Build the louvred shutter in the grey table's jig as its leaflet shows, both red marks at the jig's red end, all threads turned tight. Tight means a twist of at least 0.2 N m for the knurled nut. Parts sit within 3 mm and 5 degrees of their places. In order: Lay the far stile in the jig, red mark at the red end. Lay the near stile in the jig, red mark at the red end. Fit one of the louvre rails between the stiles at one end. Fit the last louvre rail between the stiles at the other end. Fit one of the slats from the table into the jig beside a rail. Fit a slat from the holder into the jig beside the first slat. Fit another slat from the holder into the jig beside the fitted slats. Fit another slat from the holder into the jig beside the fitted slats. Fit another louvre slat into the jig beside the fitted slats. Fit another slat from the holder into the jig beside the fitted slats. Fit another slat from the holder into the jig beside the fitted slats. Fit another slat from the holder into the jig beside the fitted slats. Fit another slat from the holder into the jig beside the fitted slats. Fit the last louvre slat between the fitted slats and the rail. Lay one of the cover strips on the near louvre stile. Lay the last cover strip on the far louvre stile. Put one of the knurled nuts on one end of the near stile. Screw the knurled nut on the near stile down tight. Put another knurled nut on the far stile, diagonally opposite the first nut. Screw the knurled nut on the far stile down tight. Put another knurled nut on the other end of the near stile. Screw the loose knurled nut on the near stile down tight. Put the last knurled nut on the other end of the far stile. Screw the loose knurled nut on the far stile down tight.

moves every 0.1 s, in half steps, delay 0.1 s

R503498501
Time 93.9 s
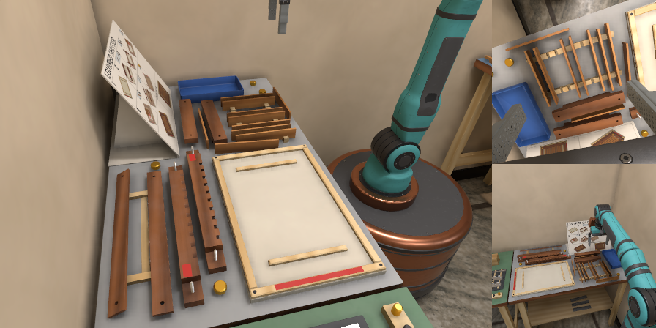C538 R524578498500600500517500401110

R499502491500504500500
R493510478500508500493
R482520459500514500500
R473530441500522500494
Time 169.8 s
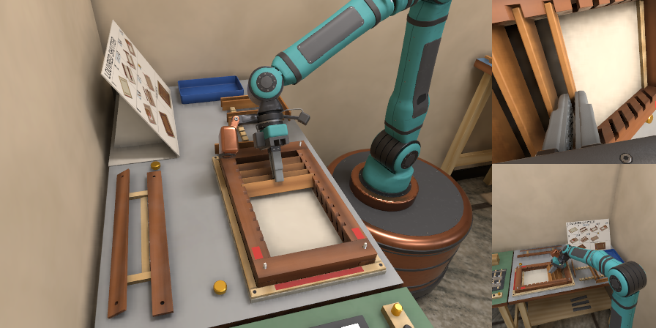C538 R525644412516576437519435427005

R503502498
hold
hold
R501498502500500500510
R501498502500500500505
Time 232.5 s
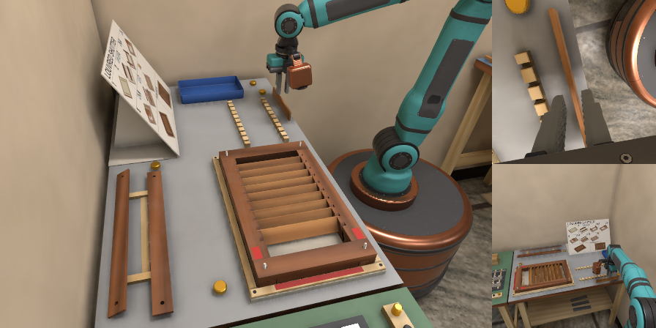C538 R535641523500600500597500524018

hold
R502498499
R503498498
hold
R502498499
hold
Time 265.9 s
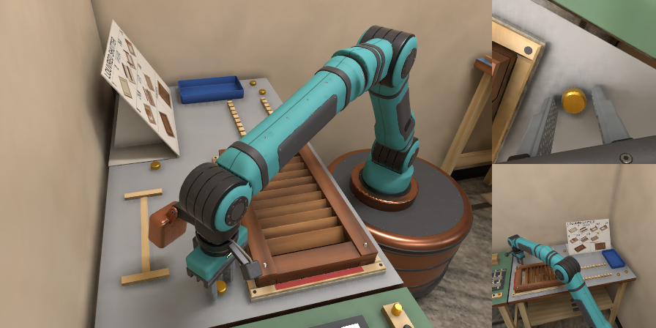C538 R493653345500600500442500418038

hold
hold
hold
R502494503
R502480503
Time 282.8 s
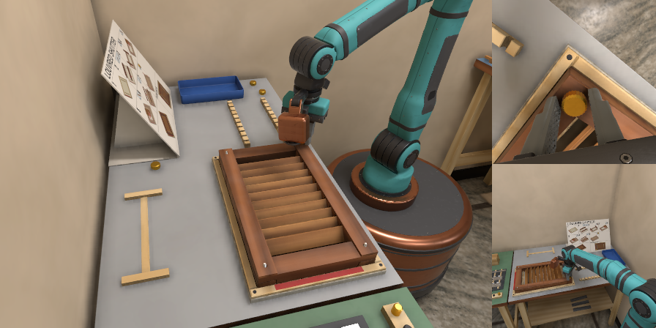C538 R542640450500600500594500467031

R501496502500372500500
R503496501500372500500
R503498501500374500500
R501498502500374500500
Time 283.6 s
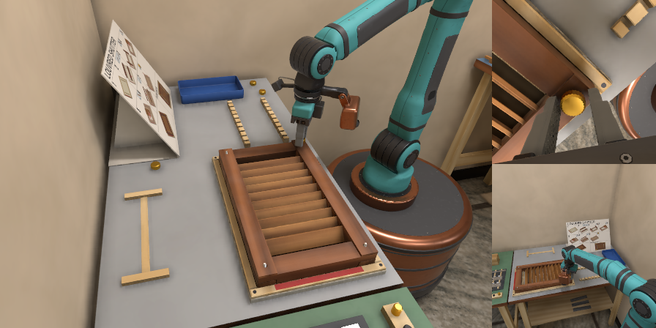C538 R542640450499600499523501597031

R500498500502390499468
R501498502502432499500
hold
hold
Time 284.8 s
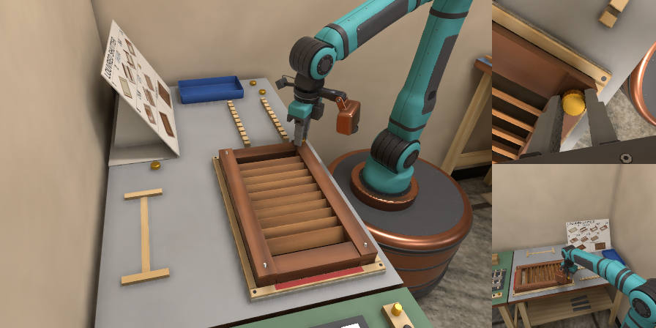C538 R542640450500600500561500579024

R502498503500626500500
R502498503500626500500
R502498503500624500500
R502498503500624500500
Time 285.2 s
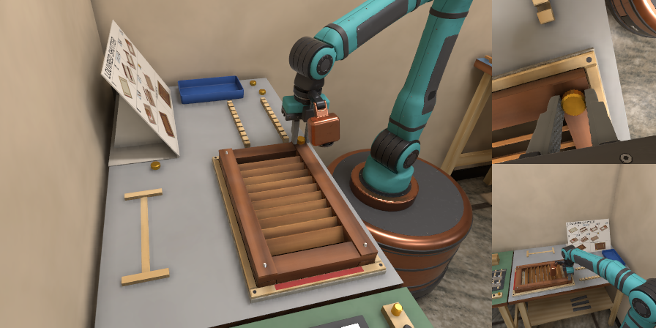C538 R542640450500600500600500509024

R502498503500624500500
R502498503497624499500
R502498503497624499500
R502498503499626498500
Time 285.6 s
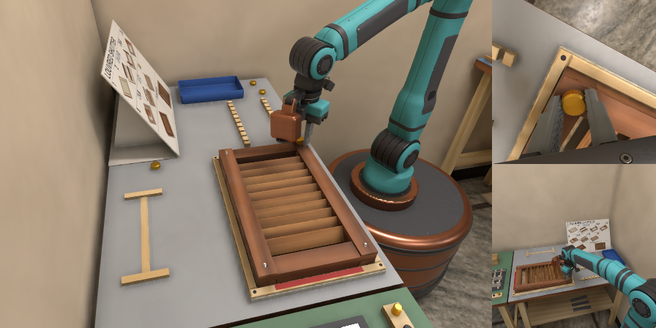C538 R542640450499600499575500434024

R502498503499626498500
R502498503500624500500
R502498503500624500500
R502498503499624498500
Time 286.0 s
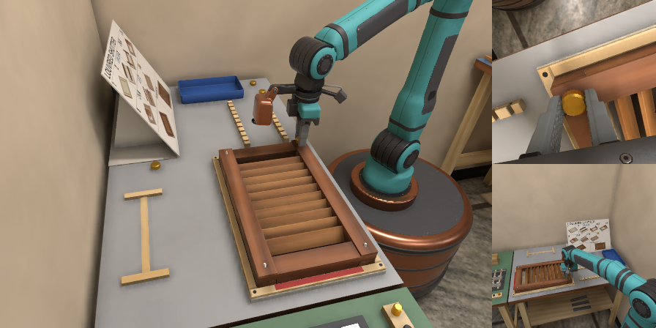C538 R542640450499600499503499400024

R502498503499626498500
R502498503499624498500
R502498503500624500500
R502498503500624500500
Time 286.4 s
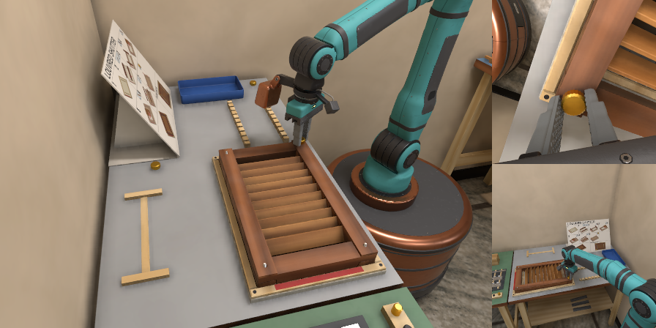C538 R542640450499600499429499429024

R501498502499626498500
R501498502499626498500
R501498502499624498500
R501498502499624498500
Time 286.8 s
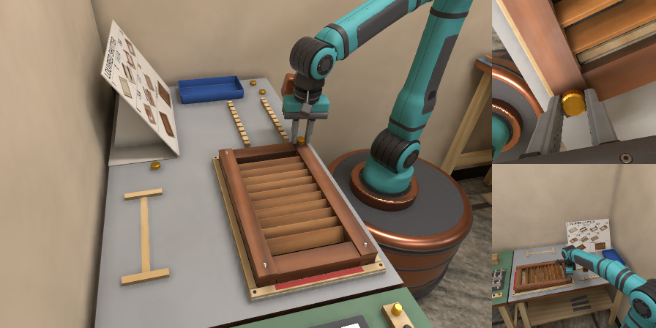C538 R542640450499600499400499504024

R501498502499622498500
R501498502499592498500
R501498502499548498500
hold
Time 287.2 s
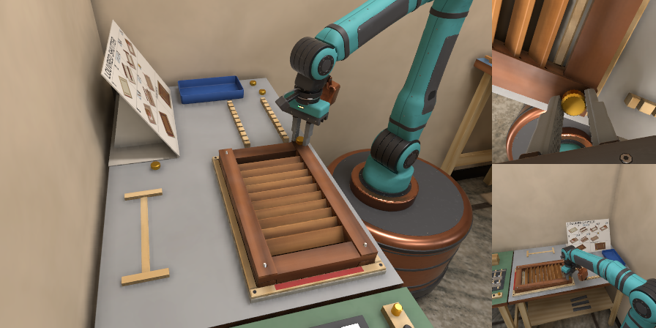C538 R542640450499600500426499567024

R501498502499502498500
hold
R501498502499500498510
R501498502499500498507
hold
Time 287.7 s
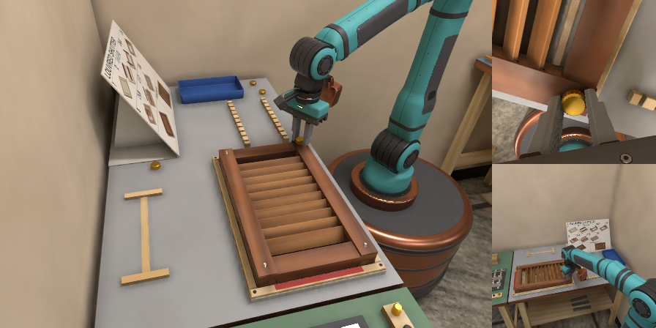C538 R542640450499600500428500569026

R501498502500498500500
hold
R503498501500466500500
R503498501500424500500
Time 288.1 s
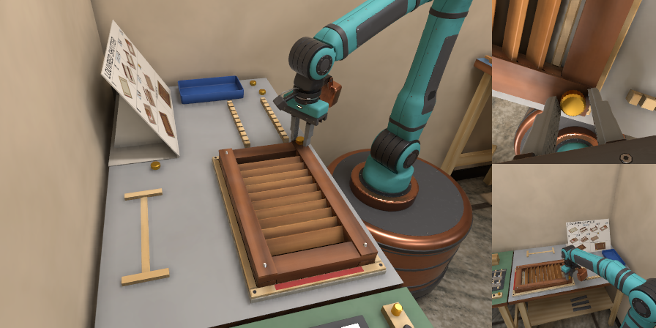C538 R541640450500600500427500569031

R503498501500390500500
R501498502499378503500
R501498502499374503500
R501496502501374502500
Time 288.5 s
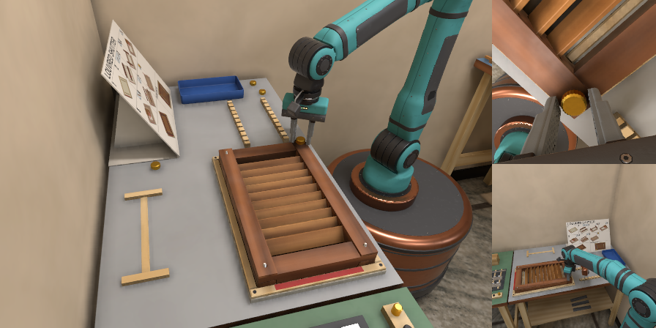C538 R542640450500600500401500515031

R501496502501374502500
R501498502501376502500
R503498501500376500500
R503498501500376500500
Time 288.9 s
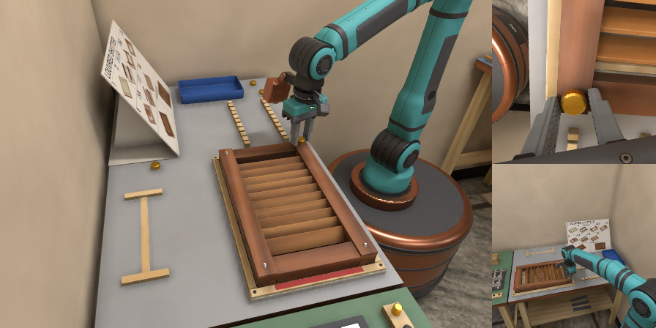C538 R541640450500600500422500438031

R501498502498376501500
R501498502498376501500
R501498502499376503500
R501498502501376502500
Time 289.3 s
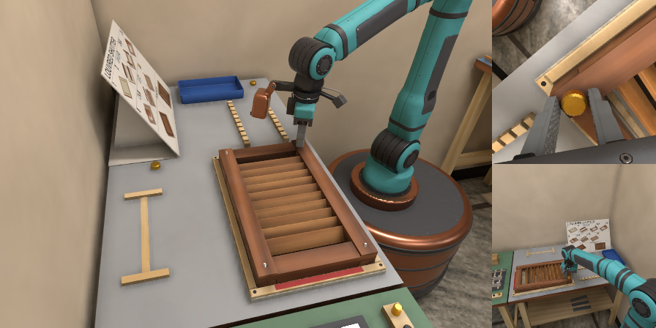C538 R542640450500600499491499400031

R502498503501376502500
R503496501500374500500
R503496501500374500500
R501498502500376500500
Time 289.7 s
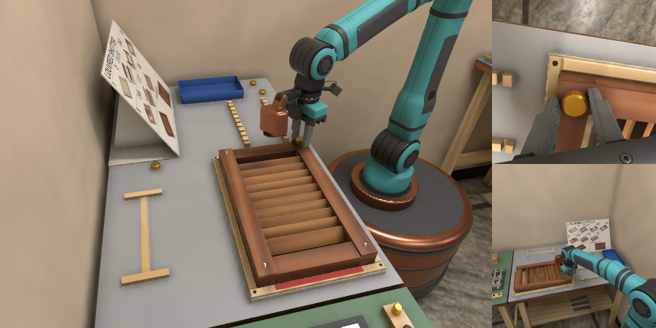C538 R542640450499600500567500426031

R501498502500376500500
R501498502500376500500
R501498502500376500500
R501498502500376500500
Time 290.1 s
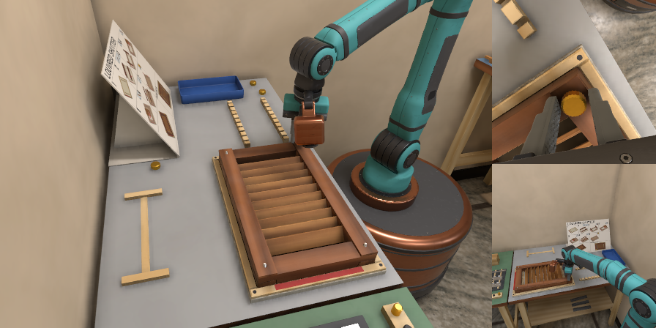C538 R542640450499600500600501498031

R501498502500376500500
R501498502500374500500
R501498502500374500500
R501498502501376502500
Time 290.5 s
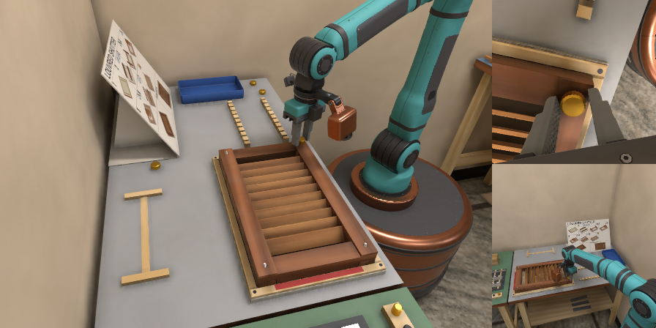C538 R542640450499600499570501572031

R500496500501376502500
R503496501503376501500
R503498501503386501468
R503498501502426499500
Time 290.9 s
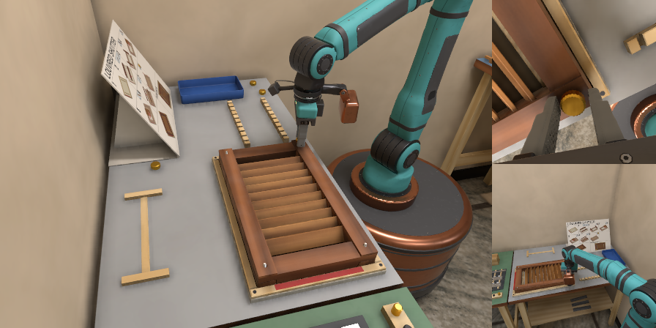C538 R542640450499600499495501600031

R501498502500468500500
hold
R501498502500510500500
R501498502500550500500
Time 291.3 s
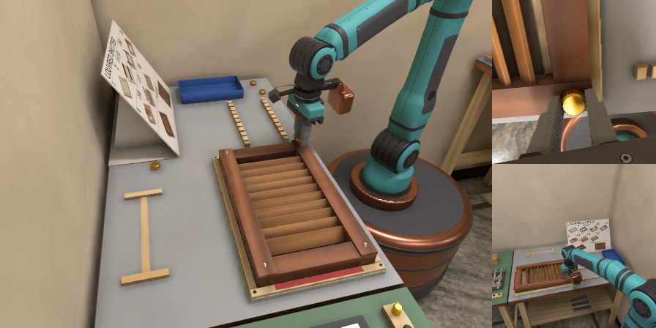C538 R542640450500600499463501593025

R501498502500592500500
R501498502500618500500
R501498502500624500500
R501498502499624498500
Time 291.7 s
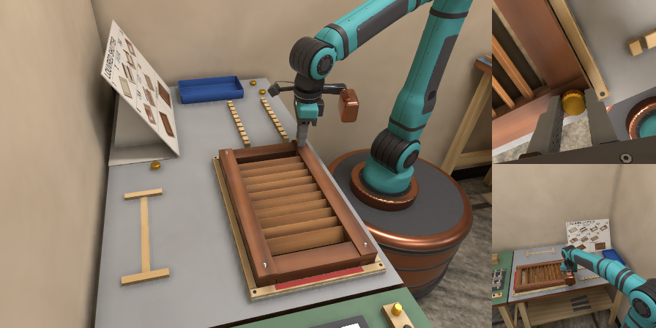C538 R542640450500600500511500599024

R501498502499624498500
R501498502499624498500
R502498503500624500500
R502498503498626501500
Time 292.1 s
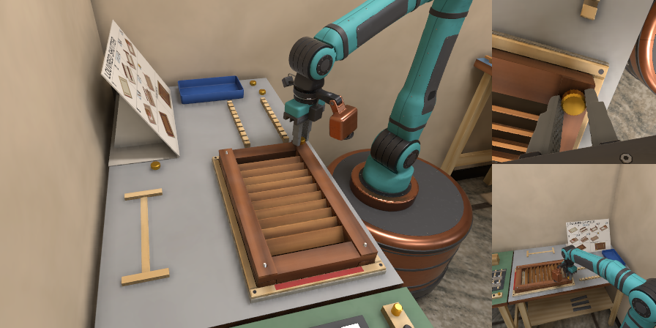C538 R542640450500600500580500560024

R502498503498626501500
R502498503499624498500
R502498503500624500500
R502498503500624500500
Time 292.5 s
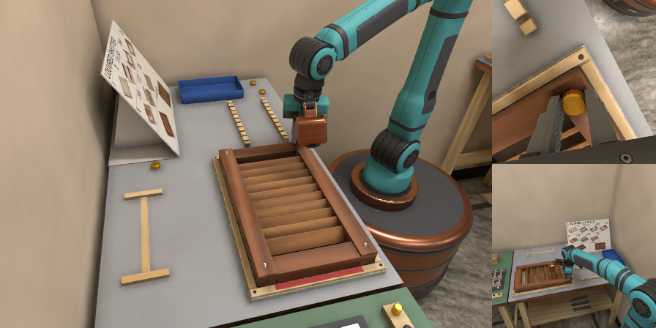C538 R542640450500600499599500483024

R502498503500624500500
R502498503499624498500
R502498503499626498500
R502498503499626498500
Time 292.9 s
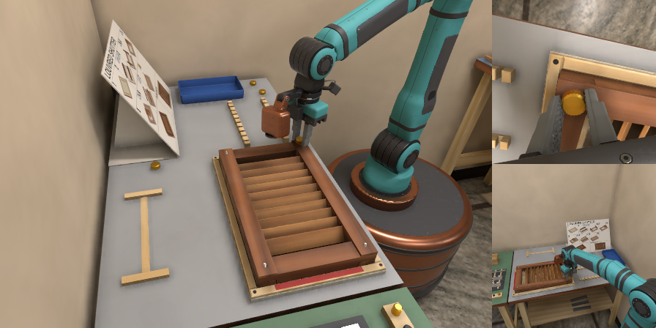C538 R542640450500600500555500417024

R502498503500624500500
R502498503500624500500
R501498502500624500500
R501498502500626500500
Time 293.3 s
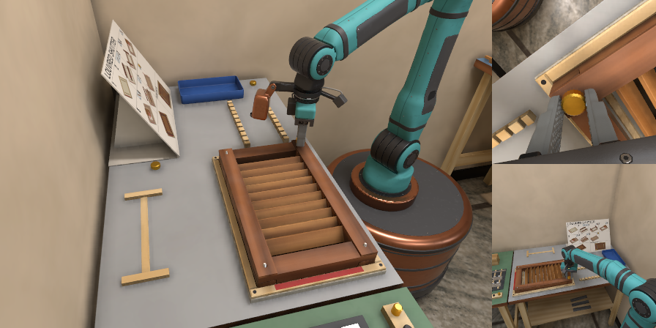C538 R542640450500600499477499403024

R501498502500624500500
R501498502500624500500
R501498502499624498500
R501498502497626499500
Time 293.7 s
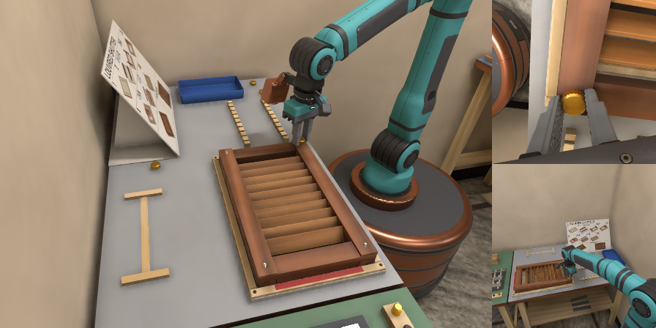C538 R542640450500600500413500450024

R501498502499626498500
R501498502500624500500
R501498502499624498500
R501498502499600498500
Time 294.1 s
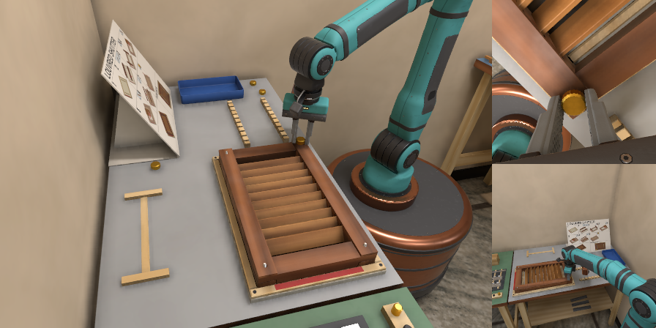C538 R542640450499600500405499530024

R501498502499558498500
hold
hold
hold
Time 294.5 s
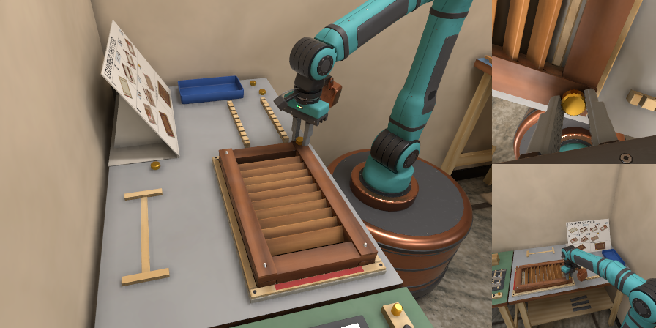C538 R542640450499600500428500569024

R501498502500498500510
R501498502500498500507
hold
hold
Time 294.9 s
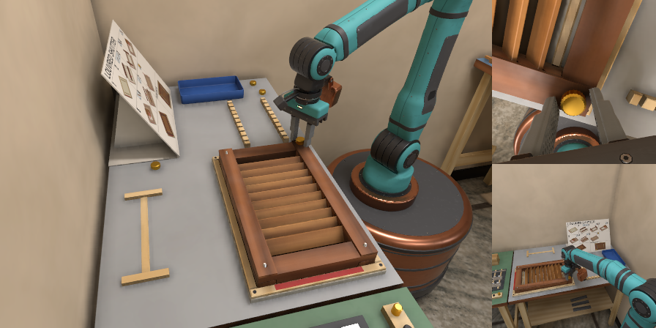C538 R542640450499600500427500569032

R501498502500492500500
R501498502500456500500
R501498502500414500500
R503498501500386500500
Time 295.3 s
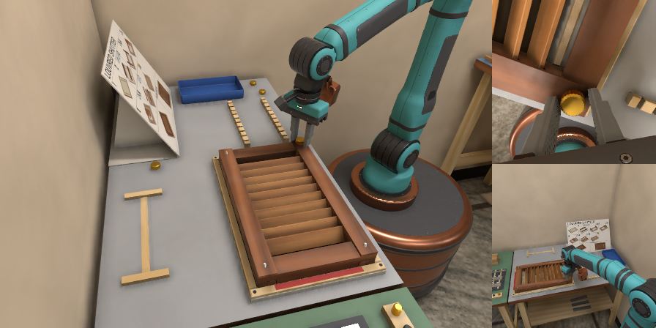C538 R541640450500600500421500561031

R503498501500376500500
R503498501501376502500
R501498502499376503500
R501498502499376503500
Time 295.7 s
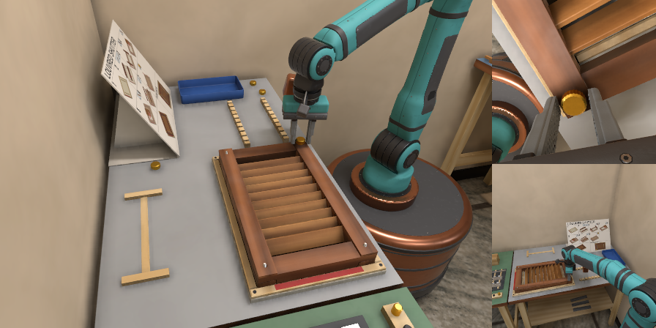C538 R542640450500600500401500489031

R501498502500376500500
R501496502501376502500
R501498502501376502500
R503498501498376501500
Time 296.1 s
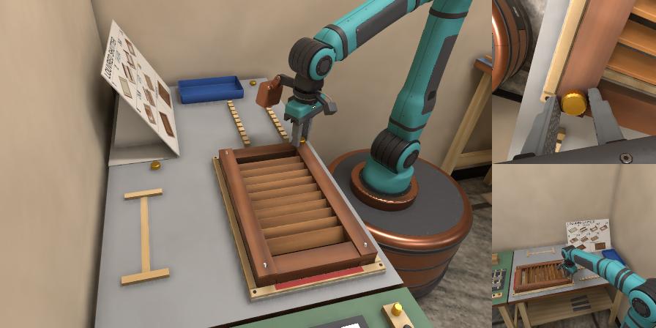C538 R541640450500600500440500420031

R503498501500376500500
R501498502500376500500
R501496502498378501500
R501498502498378501500
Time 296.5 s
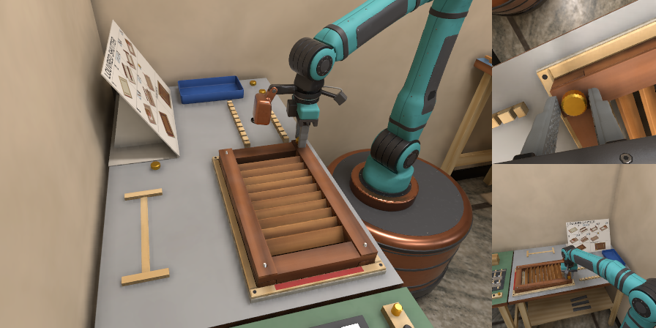C538 R542640450500600500517500401031

R501498502498376501500
R501498502501376502500
R501498502501376502500
R503498501500376500500
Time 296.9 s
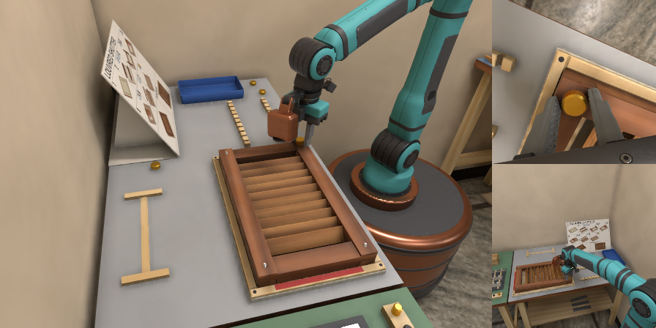C538 R542640450500600499583500444031

R503498501500376500500
R501496502500376500500
R501496502500378500500
R501498502500378500500
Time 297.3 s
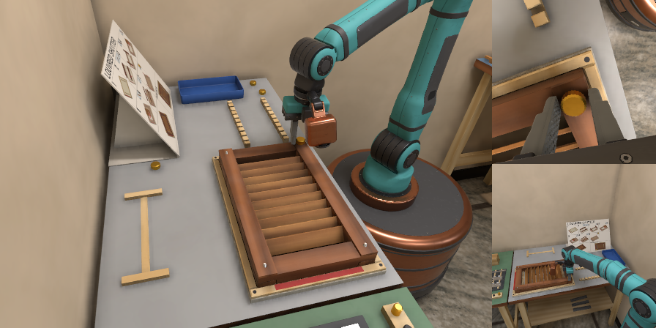C538 R542640450499600499598501522031

R501498502500376500500
R501498502501376502500
R501498502501376502500
R501498502503376501500
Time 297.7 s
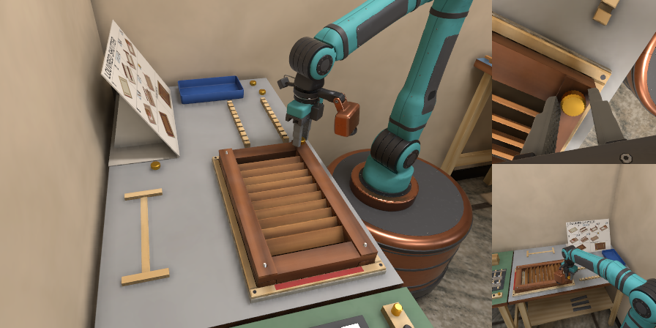C538 R542640450499600499551501586031

R501498502503376501500
R503498501500398500468
R503498501500440500500
hold
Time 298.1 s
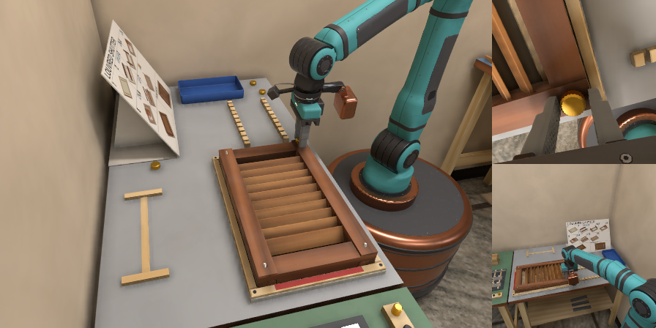C538 R542640450500600499476501597026

hold
R501498502500520500500
R501498502500564500500
R501498502500602500500
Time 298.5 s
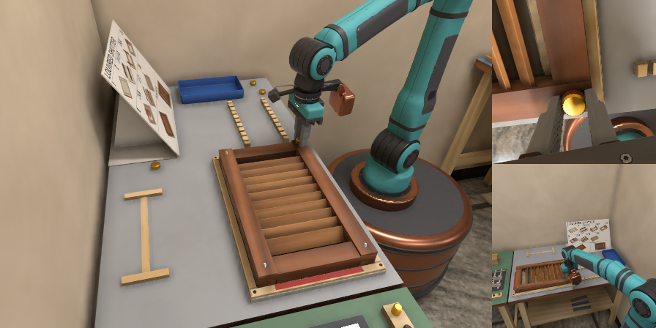C538 R542640450500600499470501595025

R501498502500620500500
R501498502499624498500
R501498502499624498500
R501498502499624498500
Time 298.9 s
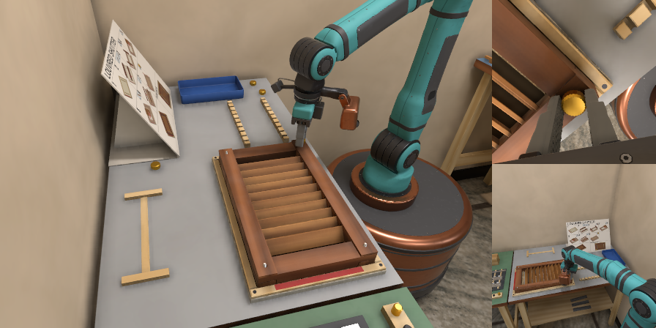C538 R542640450499600499540501592025

R501498502500624500500
R501498502500626500500
R501498502498626501500
R501498502497624499500
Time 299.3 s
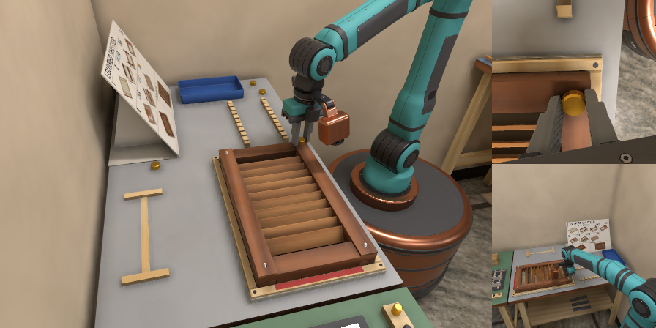C538 R542640450500600500594500533025

R501498502497624499500
R501498502500624500500
R501498502500624500500
R501498502500624500500
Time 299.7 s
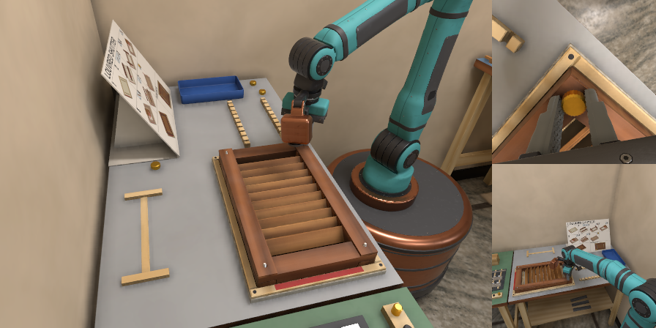C538 R542641450500600499589500454025

R501498502500624500500
R501498502498626501500
R501498502498626501500
R501498502498624501500
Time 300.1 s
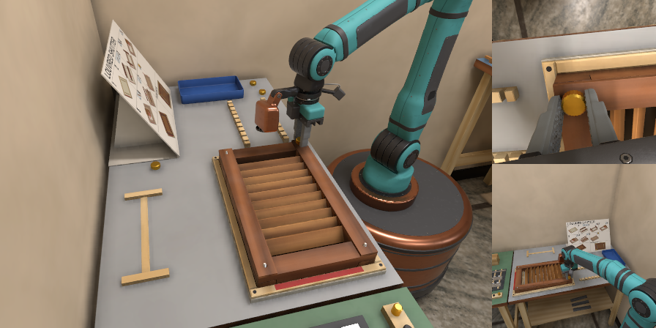C538 R542641450500600500527500404025

R501498502499624498500
R501498502499624498500
R501498502500624500500
R501498502500624500500
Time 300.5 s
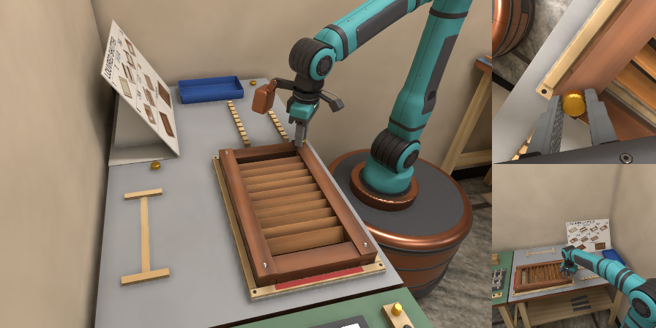C538 R542641450500600499449499414025

R501498502500626500500
R501498502500626500500
R501498502500614500500
R501498502500572500500
